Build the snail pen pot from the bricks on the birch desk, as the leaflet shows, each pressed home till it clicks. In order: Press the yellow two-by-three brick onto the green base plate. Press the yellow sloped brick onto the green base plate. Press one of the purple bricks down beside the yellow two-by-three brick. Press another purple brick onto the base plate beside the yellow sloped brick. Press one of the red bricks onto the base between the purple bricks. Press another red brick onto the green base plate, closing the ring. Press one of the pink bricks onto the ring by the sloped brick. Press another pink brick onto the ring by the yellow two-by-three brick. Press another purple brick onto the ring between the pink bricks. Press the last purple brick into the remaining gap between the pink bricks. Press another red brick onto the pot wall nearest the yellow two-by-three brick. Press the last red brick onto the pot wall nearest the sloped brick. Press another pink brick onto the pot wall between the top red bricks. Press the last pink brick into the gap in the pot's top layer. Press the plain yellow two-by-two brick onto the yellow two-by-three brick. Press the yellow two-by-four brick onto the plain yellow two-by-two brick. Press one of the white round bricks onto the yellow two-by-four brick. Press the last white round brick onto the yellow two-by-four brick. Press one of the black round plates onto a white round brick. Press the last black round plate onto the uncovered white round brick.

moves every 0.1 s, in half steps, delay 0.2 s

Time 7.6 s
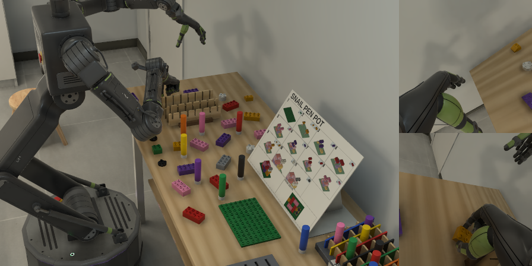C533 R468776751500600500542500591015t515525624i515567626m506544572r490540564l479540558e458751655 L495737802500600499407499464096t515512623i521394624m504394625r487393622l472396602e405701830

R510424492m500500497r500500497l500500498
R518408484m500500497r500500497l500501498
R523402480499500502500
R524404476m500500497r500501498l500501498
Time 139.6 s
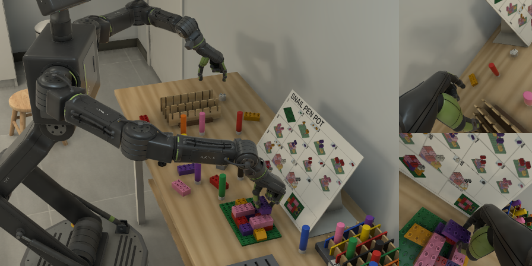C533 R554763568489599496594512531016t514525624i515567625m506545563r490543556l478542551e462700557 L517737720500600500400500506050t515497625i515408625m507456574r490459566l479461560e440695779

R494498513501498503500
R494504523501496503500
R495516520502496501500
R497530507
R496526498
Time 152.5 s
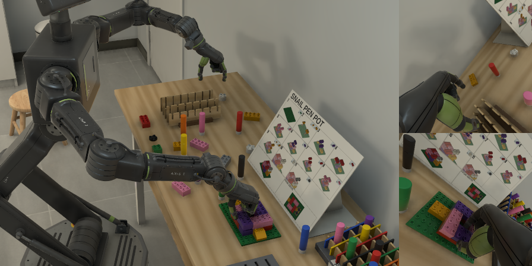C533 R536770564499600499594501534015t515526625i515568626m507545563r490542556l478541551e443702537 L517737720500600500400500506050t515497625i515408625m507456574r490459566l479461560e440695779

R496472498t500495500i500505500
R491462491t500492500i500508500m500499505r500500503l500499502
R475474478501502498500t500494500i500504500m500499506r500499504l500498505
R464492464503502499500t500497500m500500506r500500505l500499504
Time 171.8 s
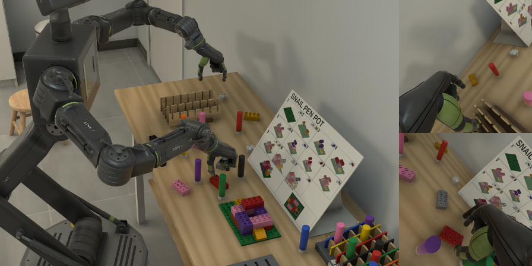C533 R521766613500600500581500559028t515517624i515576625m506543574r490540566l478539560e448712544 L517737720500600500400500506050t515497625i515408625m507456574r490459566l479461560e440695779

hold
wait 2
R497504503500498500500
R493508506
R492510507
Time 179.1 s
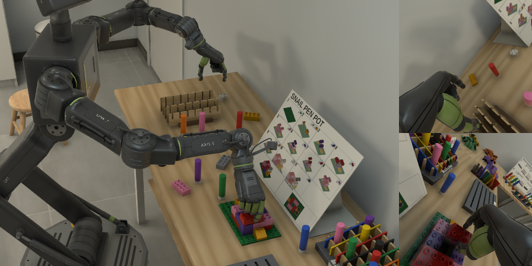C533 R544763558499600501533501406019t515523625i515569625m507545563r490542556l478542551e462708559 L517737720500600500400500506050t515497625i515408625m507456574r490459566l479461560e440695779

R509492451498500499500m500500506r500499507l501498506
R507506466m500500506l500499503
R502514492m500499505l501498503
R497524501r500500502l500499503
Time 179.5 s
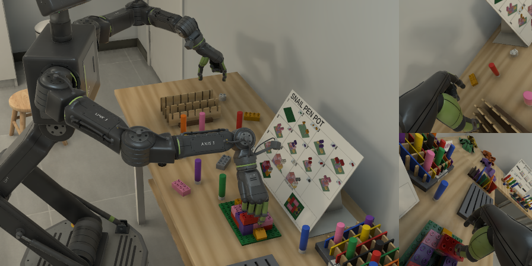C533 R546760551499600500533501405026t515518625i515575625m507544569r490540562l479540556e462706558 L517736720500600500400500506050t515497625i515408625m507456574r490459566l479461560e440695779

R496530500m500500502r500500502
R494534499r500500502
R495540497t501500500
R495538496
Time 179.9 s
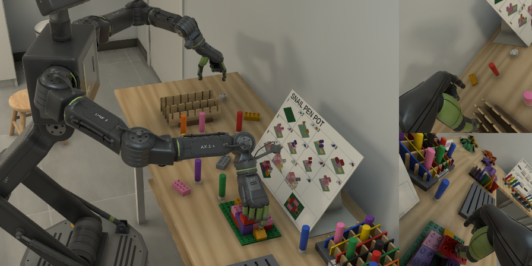C533 R546762551501600501533501406026t514519624i515575625m507544574r490540565l478539559e462707558 L516736720500600500400500506050t515497625i515408625m507456574r490459566l479461560e440695779

R495532497
R497512497t502499501
R497492497
R498480499t501499502e500486496
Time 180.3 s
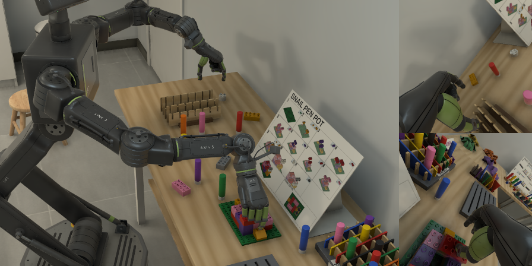C533 R546763551500600502533502406025t515519623i515575625m507544574r490540566l478539559e462708559 L516736720500600500400500506050t515497625i515408625m507456574r490459566l479461560e440695778

R497472501e500484496
R496478500t499500500e499488497
R496490500
hold
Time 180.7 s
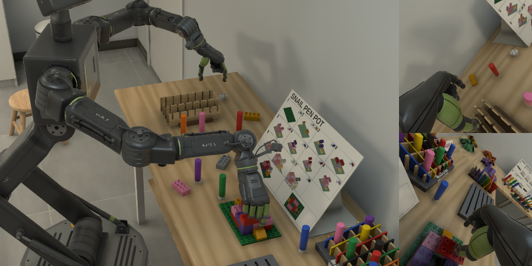C533 R546760551500600501533501406027t516518625i515575625m507544574r490540566l478539559e462706558 L517737720500600500400500506050t515497625i515408625m507456574r490459566l479461560e440695779

hold
hold
hold
R493476515501492498500t500494500i500506500
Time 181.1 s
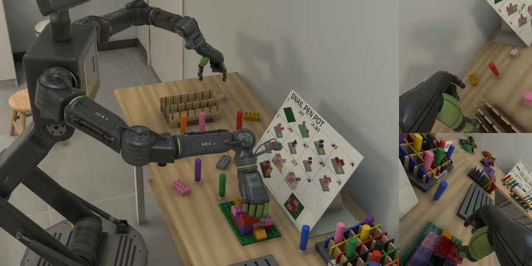C533 R546760551499600500533501406027t515518625i515575625m507544574r490540566l478539559e462705557 L517737720500600500400500506050t515497625i515408625m507456574r490459566l479461560e440695779

R486458535501482498500
R475460568500464500500
R466474599499448502500
R461482614500440500500
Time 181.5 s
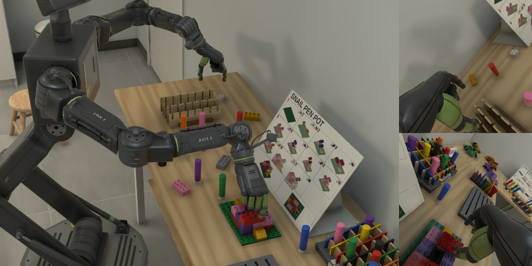C533 R544754556500600500542500409034t515513625i515580625m507544574r490540566l478539559e460704555 L517737720500600500400500506050t515497625i515408625m507456574r490459566l479461560e440695779

R463484615500438500500e486498483
R462486617500438500500e493494490
R462488617500438500500
R460492616501438503500
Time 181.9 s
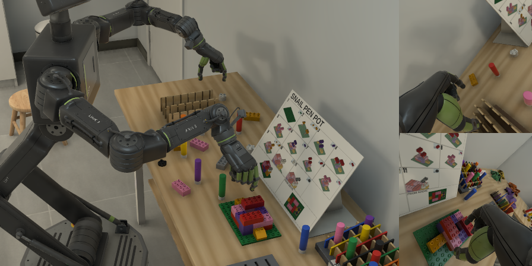C533 R536750581501600499577499437035t515512625i515581625m507544574r490540566l478539559e456704549 L517736720500600500400500506050t515497625i515408625m507456574r490459566l479461560e440695779

R460496616501438503500
R462498617500438500500e514502517
R463500615500440500500e517500521
R462510612502440501500e519508526
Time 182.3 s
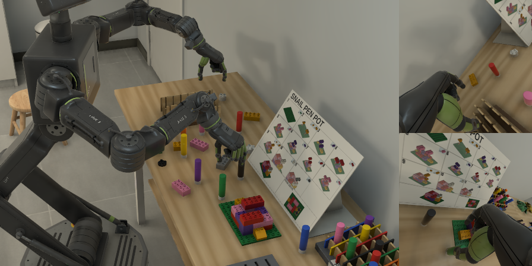C533 R527749606500600499598500479035t515512625i515581625m507544574r490540566l478539559e456705549 L517737720500600500400500506050t515497625i515408625m507456574r490459566l479461560e440695779

R462522612502440501500e519516531
R462530610502440501500e521518536
R463530609500442500500e524518544
R463534609500442500500e524520548
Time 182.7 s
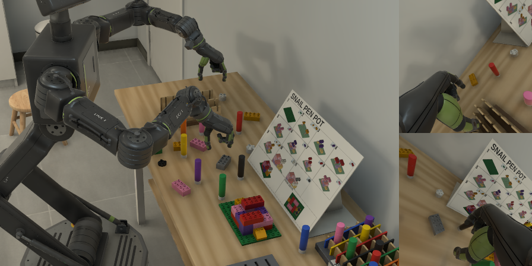C533 R519752632500600499597500525035t515512625i515581625m507544574r490540566l478539559e460706555 L517736720500600500400500506050t515497625i515408625m507456574r490459566l479461560e440695779

R464532607503444499500e524518553
R466532599503448499500
R471528581500456500500
R480526559500466500500
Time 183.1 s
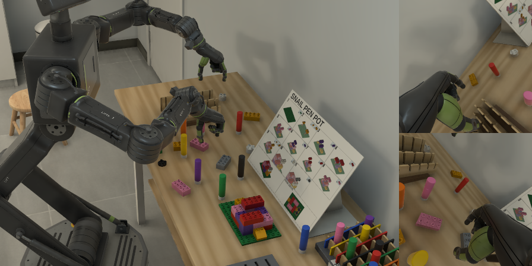C533 R511760656501600500577500564035t515512625i515581625m507544574r490540566l478539559e466710566 L517737720500600500400500506050t515497625i515408625m507456574r490459566l479461560e440695779

R488524536503480499500
R492516516503490499500
hold
hold
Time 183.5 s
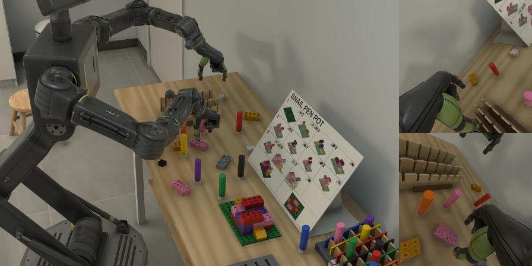C533 R507766668501600500561500579035t515512625i515581625m507544574r490540566l478539559e469713575 L517737720500600500400500506050t515497625i515408625m507456574r490459566l479461560e440695779

hold
R494508499
R488518501499500502500
R488526501
R496530500
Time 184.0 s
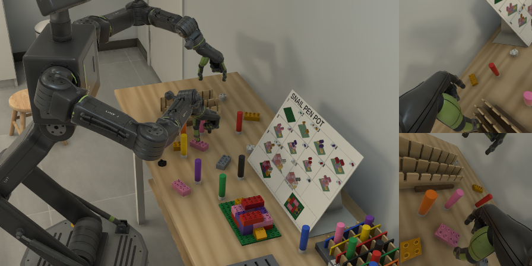C533 R507767668501600500561499579035t515512625i515581625m507544574r490540566l478539559e468714575 L517737720500600500400500506050t515497625i515408625m507456574r490459566l479461560e440695779

R499534497
R499532497
R496520498
hold
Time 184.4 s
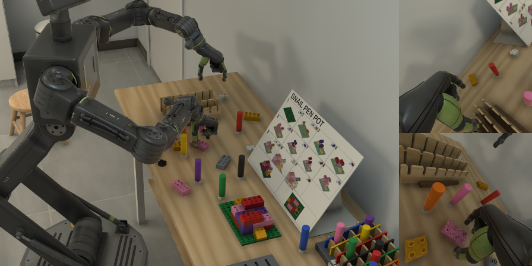C533 R506774668500600500561500580035t515512625i515581625m507544574r490540566l478539559e467718576 L517737720500600500400500506050t515497625i515408625m507456574r490459566l479461560e440695779

hold
Rt500507500i500495500
R499496497
Ri500495500
Rt500504500i500495500
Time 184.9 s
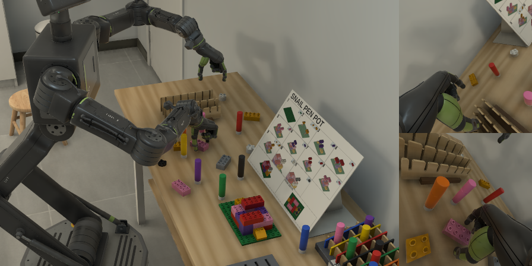C533 R506776668500600500561500580034t515513625i515580625m507544574r490540566l478539559e467719576 L517737720500600500400500506050t515497625i515408625m507456574r490459566l479461560e440695779

Rt500504500i500495500
Rt500504500i500495500
R498496499t500505500i500495500
Rt500505500i500495500
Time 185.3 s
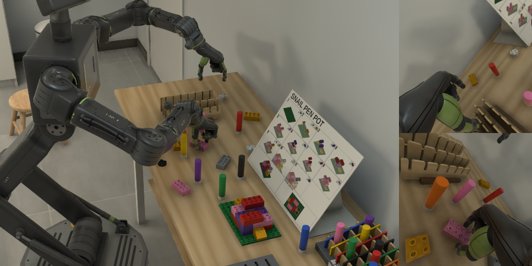C533 R506776668500600500561500580023t515520625i515573625m507544574r490540566l478539559e467719576 L517737720500600500400500506050t515497625i515408625m507456574r490459566l479461560e440695779

Rt500505500i500495500
Rt500501500i500499500
Rt500505499i500495499m500500499r500500499
Rt501510497i501491497m500500497r500500497l501501498
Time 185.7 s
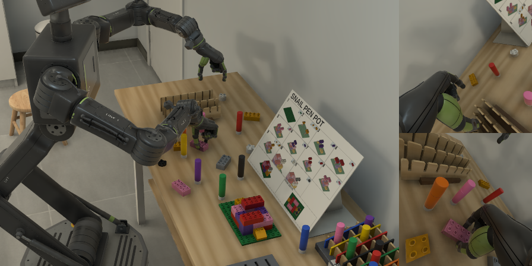C533 R506776668500600500561500580016t515525625i515569626m507544574r490540566l478539559e467719576 L517737720500600500400500506050t515497625i515408625m507456574r490459566l479461560e440695779

Rt501512497i502488497
Rm500500497r500500497l501501497
R497494497t501512497m500500497r500500497
R501474489501502498500i501488497m500500497r500500497l500500498e503482488
R505454474503504499500m500500497r500500497l500500498
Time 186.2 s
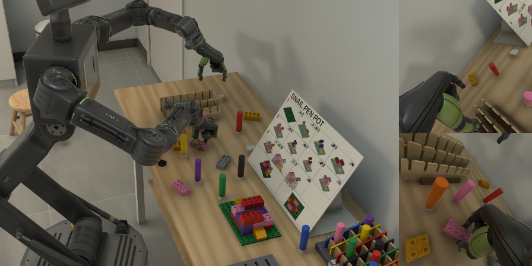C533 R506776668500600500561500580015t515526624i516568625m507544571r490540563l479540557e467719576 L517737720500600500400500506050t515497625i515408625m507456574r490459566l479461560e440695779

R513446442503508499500
R520450413503512499500m500500497r500501497l500501498
R524454399503516497500
R524458399503516497500m500500497l500501498
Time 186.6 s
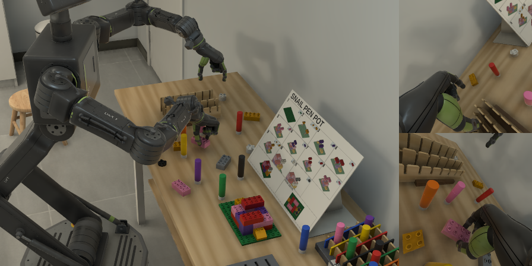C533 R507768662501600501563499577014t515526624i515568625m507544567r490540560l479540554e466714570 L517737720500600500400500506050t515497625i515408625m507456574r490459566l479461560e440695779

R526460400501516498500m500500497r499501498l500501498e466470436
R527462398501516498500e464468439
R527462398503516497500e459472441
R525462397503518497500m500501499r500502499
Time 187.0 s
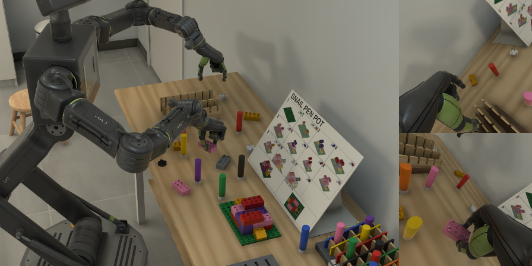C533 R514759640503600502572496569015t515526624i515568625m507544564r490541557l478541552e459709554 L517736720500600500400500506050t515497625i515408625m507456574r490459566l479461560e440695779

R526460395501518498500
R526462395501516498500
R525470397502516496500
R526478395502516496500
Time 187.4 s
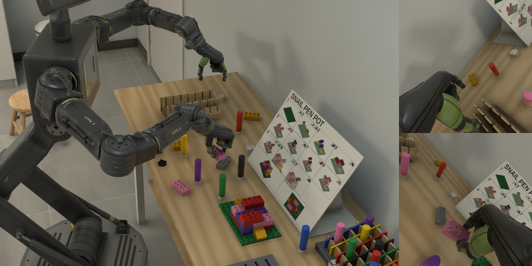C533 R520751618505600504580494559015t515526624i515568625m507545562r490543556l478542551e449703542 L517737720500600500400500506050t515497625i515408625m507456574r490459566l479461560e440695779

R527488394502518496500
R528498392502518496500e469488477
R527512394502516496500
R524522399502516496500
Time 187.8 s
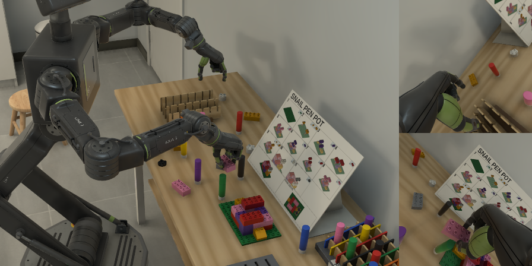C533 R527747595508600505587491548015t515526624i515568625m507545562r490543556l478542551e441701535 L517737720500600500400500506050t515497625i515408625m507456574r490459566l479461560e440695779

R520534413501516498500
R519536425499514497500
R513536449499508497500
R504530471499504497500
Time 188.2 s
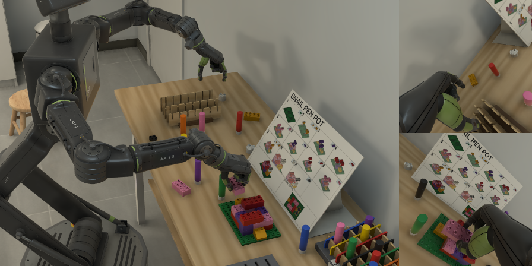C533 R533752573510599505592488537015t515526624i515568625m507545562r490543556l478542551e436701532 L517736720500600500400500506050t515497625i515408625m507456574r490459566l479461560e440695779

R501516487
R500504496
hold
hold
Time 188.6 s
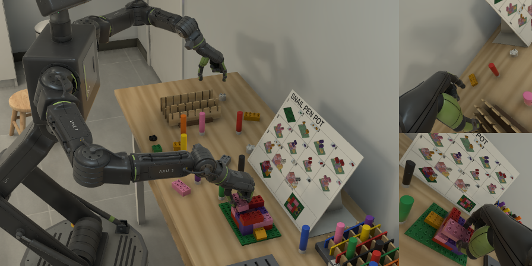C533 R535758565512599504593487533015t515526624i515568625m507545562r490543556l478542551e435703532 L517736720500600500400500506050t515497625i515408625m507456574r490459566l479461560e440695779

hold
hold
R497498503
hold
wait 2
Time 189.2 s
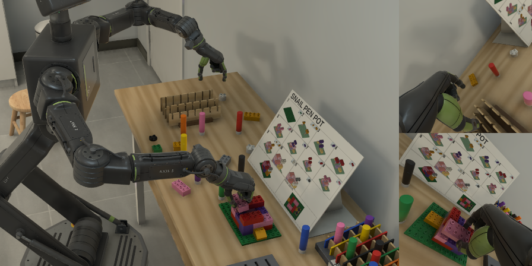C533 R535759565512599504593487533015t515526624i515568625m507545562r490543556l478542551e435704532 L517736720500600500400500506050t515497625i515408625m507456574r490459566l479461560e440695779

R497516501502500501500
R497532501504498502500
R499528502
R500516500
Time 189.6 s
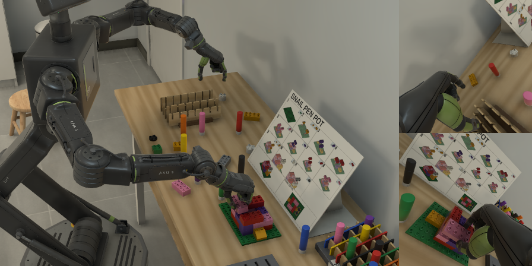C533 R535761565511599505593488534015t515526624i515568625m507545562r490543556l478542551e435704532 L517736720500600500400500506050t515497625i515408625m507456574r490459566l479461560e440695779

R504506502499500502500
R509502504499500506500
R511502505496500514500
R507502503493500521500
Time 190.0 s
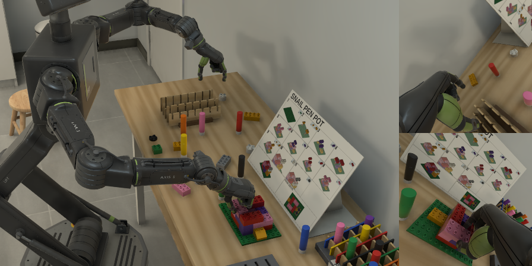C533 R535765566510599506593489534015t515526624i515568625m507545562r490543556l478542551e436706533 L517736720500600500400500506050t515497625i515408625m507456574r490459566l479461560e440695779

hold
R496500500497500505500
hold
hold
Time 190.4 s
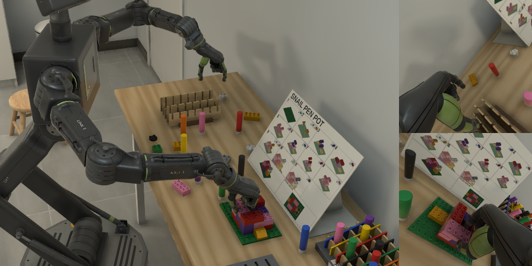C533 R537765566500600502594500534015t515526624i515568625m507545562r490543556l478542551e442706537 L517737720500600500400500506050t515497625i515408625m507456574r490459566l479461560e440695779

hold
R497498501t500508498i501491498
R499496502t500503500i500497500
R499492502t500499500i500501500
R499486502t500497500i500503500
R496472500t500496500i500505500
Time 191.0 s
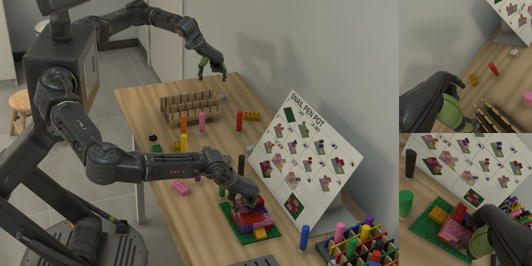C533 R536765566499600502594500534016t515525624i515568625m507545562r490543556l478542551e442705537 L517737720500600500400500506050t515497625i515408625m507456574r490459566l479461560e440695779

R487462500t500494500i500506500m500499505r500498504l500498504
R465474504m500498507l500499503e472480479
R447492504498500499500m500499508r500498507l501498506
R462506502m499500506r500500504
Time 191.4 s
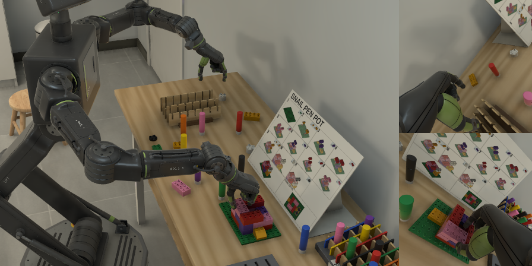C533 R535760566499600502594500534023t515521624i515573625m507545563r490543556l478541552e441704535 L517737720500600500400500506050t515497625i515408625m507456574r490459566l479461560e440695779

R488516501498500499500m499500505r500500504l500500503
R500526500r500500502l500500502
R501532498m500500502r500500502l500500502
R495532496
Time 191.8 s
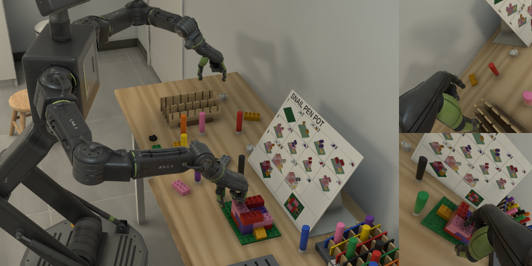C533 R528761567500600500594500534026t515518624i515575625m506543572r490541563l479539558e435702532 L517736720500600500400500506050t515497625i515408625m507456574r490459566l479461560e440695779

R490538493r500499501
Ri500503501r500499501
R492530494
R495510497i500503502
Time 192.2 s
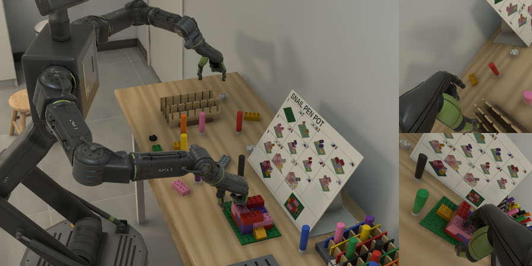C533 R529763567503600501594497534025t515518624i515573624m506543574r490541565l478539559e435704532 L516736720500600500400500506050t515497625i515408625m507456574r490459566l479461560e440695779

R496490500
R498478499i500503501
R500472500i500501500
R497480501i500499499
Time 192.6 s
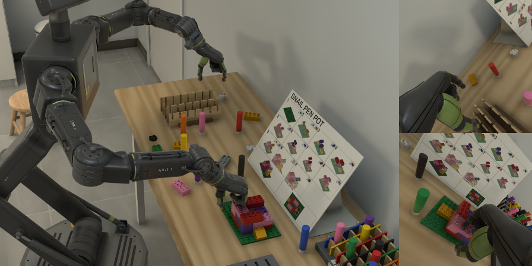C533 R528763567501600501594499534027t515518624i515576626m506543574r490540566l478539559e435703532 L517737720500600500400500506050t515497625i515408625m507456574r490459566l479461560e440695778

hold
R497496501
Ri500499500
R499494502i500501500
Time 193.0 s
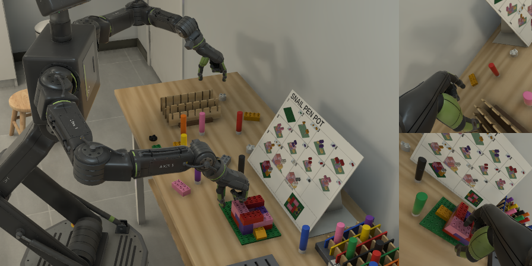C533 R529759567500600500594500534027t515518624i515576625m506543574r490540566l478539559e435702532 L517736720500600500400500506050t515497625i515408625m507456574r490459566l479461560e440695779

R499472502
R497446503i500501500
R490422508
R477412520502496501500
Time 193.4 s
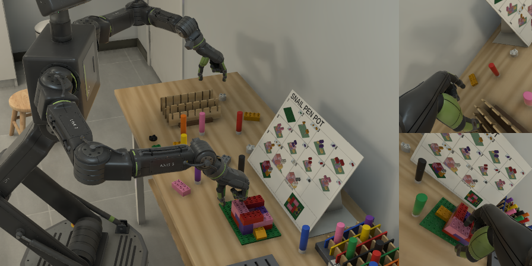C533 R529757567500600500594500534027t515518624i515576625m506543574r490540566l478539559e435701532 L517737720500600500400500506050t515497625i515408625m507456574r490459566l479461560e440695779

R455438545502490501500e482472487
R435470569500484500500e477484487
R425488578500484500500e475496488
R424494579500484500500e480498491
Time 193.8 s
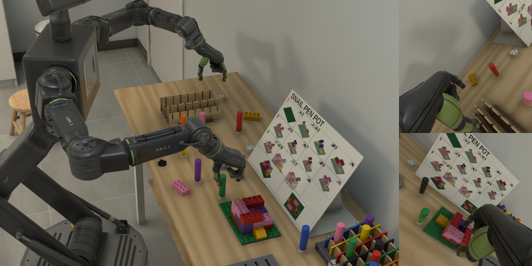C533 R524742572500600501593500538027t515518624i515577625m506543574r490540566l478539559e433696529 L517737720500600500400500506050t515497625i515408625m507456574r490459566l479461560e440695779

R422502579502482501500e484496492
R425506578502482501500e489500495
R425510578500484500500
R425520578499484502500
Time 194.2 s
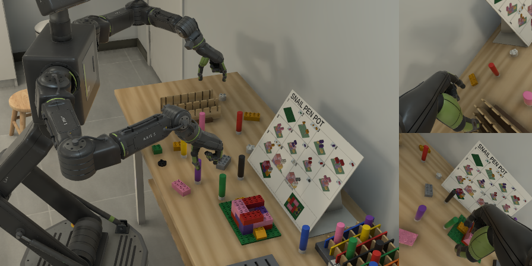C533 R507740589500600500587500549027t515518624i515577625m506543574r490540566l478539559e428695527 L517737720500600500400500506050t515497625i515408625m507456574r490459566l479461560e440695779

R437544566501486503500
R450570552502488501500
R471582531
R487580509500498500500
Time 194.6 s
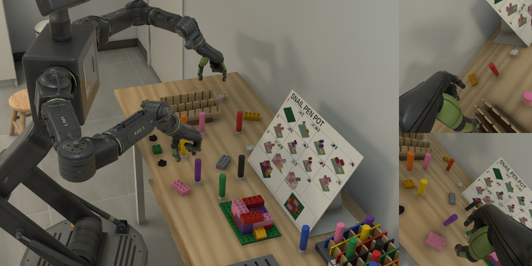C533 R491746605500600500581500559027t515518624i515577625m506543574r490540566l478539559e428697527 L517736720500600500400500506050t515497625i515408625m507456574r490459566l479461560e440695779

R496564500
R498544499
R498522499
hold
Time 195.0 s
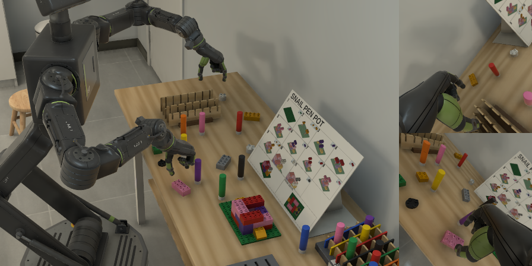C533 R487763609500600501579500561027t515518624i515577625m506543574r490540566l478539559e429704529 L517737720500600500400500506050t515497625i515408625m507456574r490459566l479461560e440695779

hold
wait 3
R501498498
hold
hold
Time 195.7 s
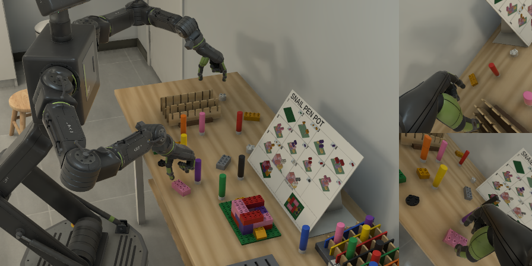C533 R488766609500600501579500561027t515518624i515577625m506543574r490540566l478539559e429705529 L517737720500600500400500506050t515497625i515408625m507456574r490459566l479461560e440695779

hold
R492526503498498499500
R489550506
R492550503500498500500
R497538501
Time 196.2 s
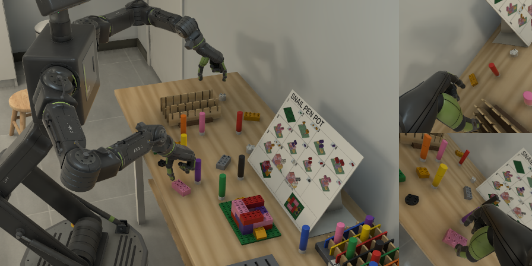C533 R487768609500600500579500561027t515518624i515577625m506543574r490540566l478539559e429706529 L517736720500600500400500506050t515497625i515408625m507456574r490459566l479461560e440695779

R498520499
R498504499
hold
hold
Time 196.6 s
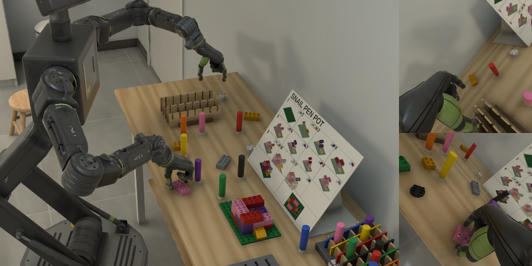C533 R487776609500600500578500562027t515518624i515577625m506543574r490540566l478539559e429710530 L517737720500600500400500506050t515497625i515408625m507456574r490459566l479461560e440695779

R497498501t501505500i500495500
R499498502
Rt500505500i500495500
Rt500504500i500495500
R497496501t500504500i500495500
